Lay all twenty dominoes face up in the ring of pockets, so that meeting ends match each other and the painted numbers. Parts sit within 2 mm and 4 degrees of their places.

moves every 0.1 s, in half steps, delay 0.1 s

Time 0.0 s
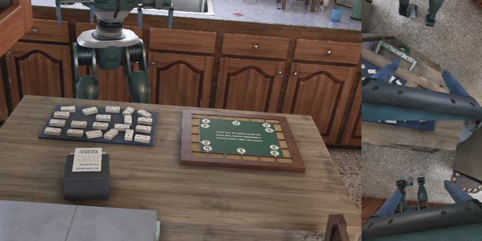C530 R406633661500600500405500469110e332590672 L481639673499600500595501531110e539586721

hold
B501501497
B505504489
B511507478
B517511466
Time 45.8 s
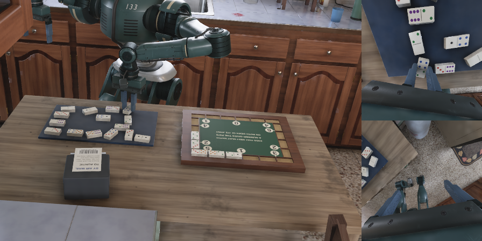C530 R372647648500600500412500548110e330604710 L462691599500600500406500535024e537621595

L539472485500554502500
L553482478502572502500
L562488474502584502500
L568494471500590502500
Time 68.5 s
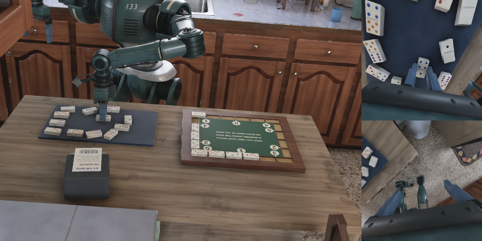C530 R372647648500600500412500548110e330604710 L441695586500600500498500600024e514621588

L524458502500488502500
L546460501500476502500e549480513
L574470501502462500500e576484521
L596482504502450500500e596496532
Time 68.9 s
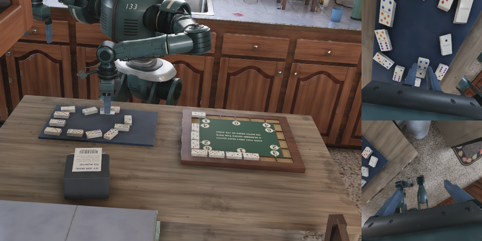C530 R372647648500600500412500548110e330604710 L448686586499600500484500599024e526617592

L613490505502440502500e615510546
L621494504502436502500e620516560
L625498504504434502500
L623500504504434500500
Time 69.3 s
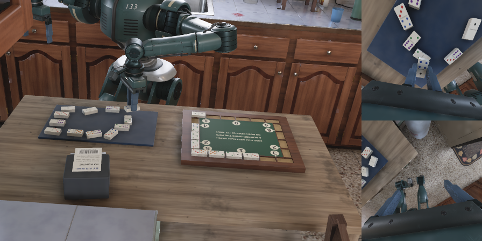C530 R372647648500600500412500548110e330604710 L473684587497600501442498582024e551620604

L623504504504434500500
L622504502504436500500
L622506502504436500500
L618510502504438500500
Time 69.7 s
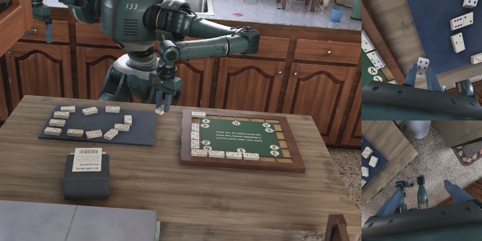C530 R372647648500600500412500548110e330604710 L497684587496600502413495550024e567627620

L602516501504446498500
L584516500502456498500e527528568
L556514500502470500500e513524543
L532514500502482500500
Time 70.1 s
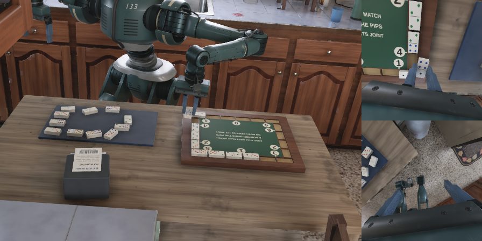C530 R372647648500600500412500548110e330604710 L520687588495600502401495511024e576635639

L516510499
hold
L500500500500500500500
hold
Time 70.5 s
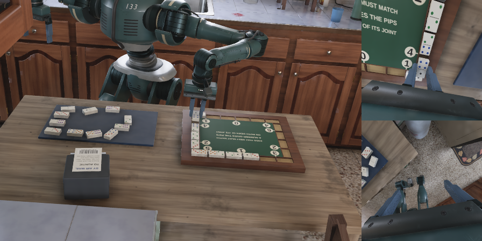C530 R372647648500600500412500548110e330604710 L524689588495600503400495503024e577637642

hold
L498508498500498500500
L498514498
L498516500
L500514500
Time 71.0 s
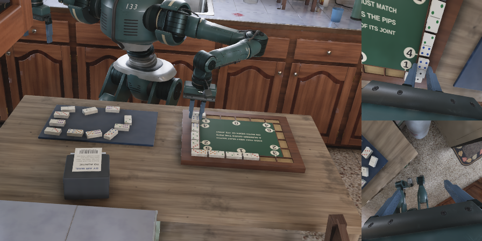C530 R372647648500600500412500548110e330604710 L524691588495600503400495502024e577636642

L502510498
L502506496
L500504498498500496500
L500504500495500492500
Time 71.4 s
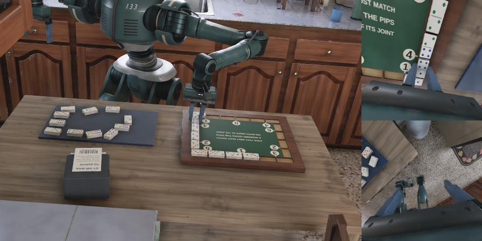C530 R372647648500600500412500548110e330604710 L524693587495600503400495502024e577636642

L500504500
L500502500
hold
hold
L500502500500500500511
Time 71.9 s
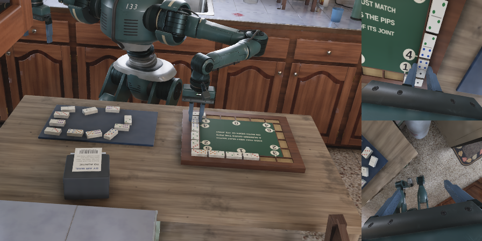C530 R372647648500600500412500548110e330604710 L524693588498600501400498502024e577636641

hold
hold
hold
L498492500
L498476500
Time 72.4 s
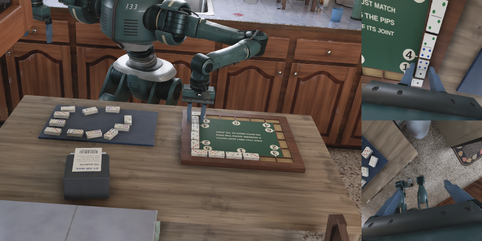C530 R372647648500600500412500548110e330604710 L524694588498600501400498502035e577636641

L486466503500504500500
L466466504500510498500
L440470506500518498500
L414478508500526500500
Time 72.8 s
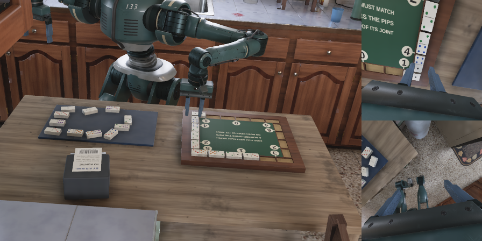C530 R372647648500600500412500548110e330604710 L520688588499600501400499505035e576635639

L395486511500532500500
L383494512500534500500
L379498512500536500500e427456401
L377498512498538500500e413452402
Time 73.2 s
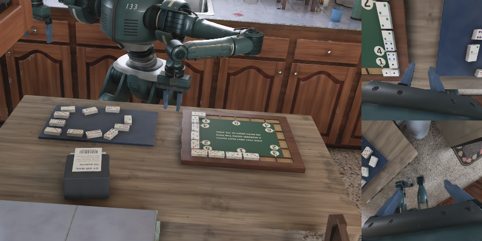C530 R372647648500600500412500548110e330604710 L499684590499600501404499527035e567628621

L376498510498536500500e400456408
L376500510500536500500e388464417
L376500510500538500500e383468430
L374502510500538502500
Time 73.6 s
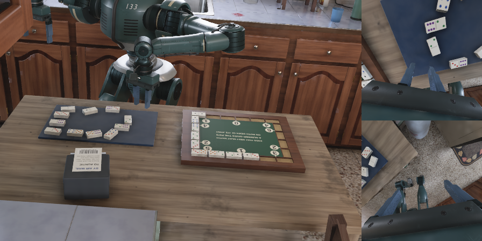C530 R372648648500600500412500548110e330604710 L471684593500600500415500553035e546619601

L376506510500536502500
L378508510500536500500
L388512507498532500500
L404518506498528502500
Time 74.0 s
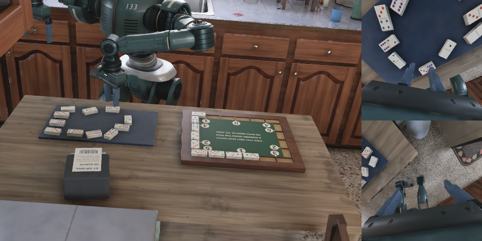C530 R372647648500600500412500548110e330604710 L444685595501600501433500574035e518615590

L430520503500520502500
L456520501500514502500
L476514500
L492506499
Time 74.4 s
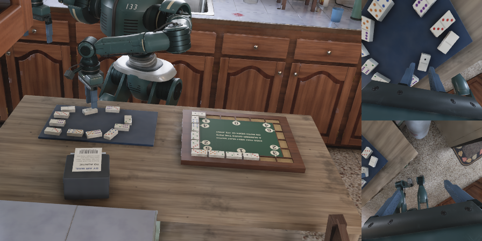C530 R372647648500600500412500548110e330604710 L428690597500600501446500584035e501618588

L500502498
hold
hold
L500500500
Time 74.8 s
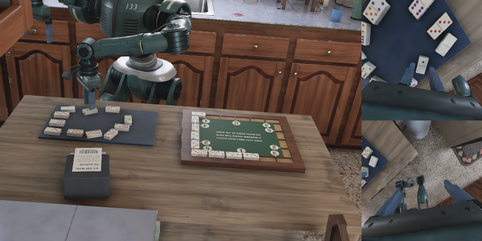C530 R372647648500600500412500548110e330604710 L427690597500600500447500585035e501619588

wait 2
L500508502500502500500
L500516502500504498500e492498501
L500520502
L498518500
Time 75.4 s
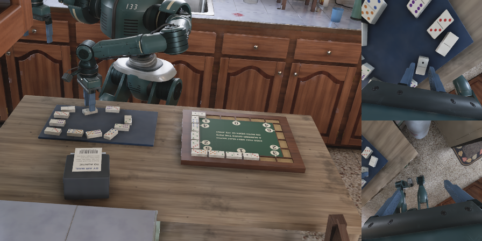C530 R372647648500600500412500548110e330604710 L427693597501600500448500585035e500619588

L500514500
L500508500500500500480
hold
hold
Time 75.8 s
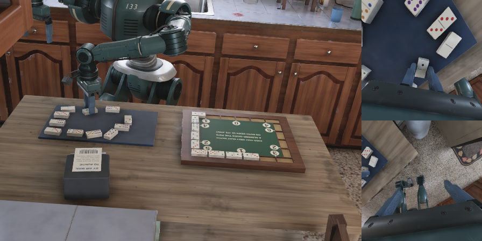C530 R372647648500600500412500548110e330604710 L427695597501600500448500585025e499620588

L500500500
L500498500
L502482500
L508466499
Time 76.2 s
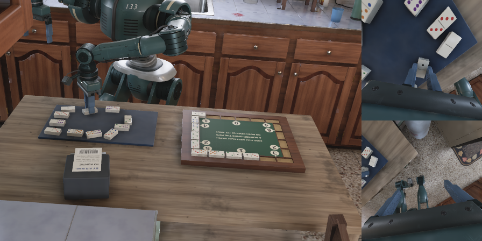C530 R372647648500600500412500548110e330604710 L427695597501600500448500585024e499620588

L526460500500504500500
L548462501500508502500
L576468501500512502500
L600480501502514500500
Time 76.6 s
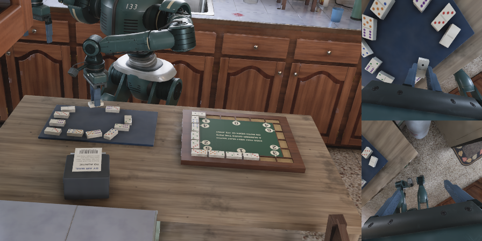C530 R372647648500600500412500548110e330604710 L435687597499600500452500587024e506616588

L618490502504516500500
L624496502502518500500
L630498501502520500500
L631500503502520500500e629522568
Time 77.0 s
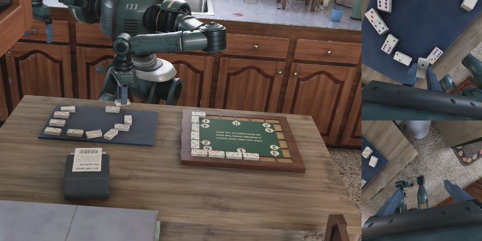C530 R372647648500600500412500548110e330604710 L460684597499600501463499593024e532617594

L628500501502518500500e628526584
L628502501502520500500e617538596
L626502502502520500500
L626502502502518500500
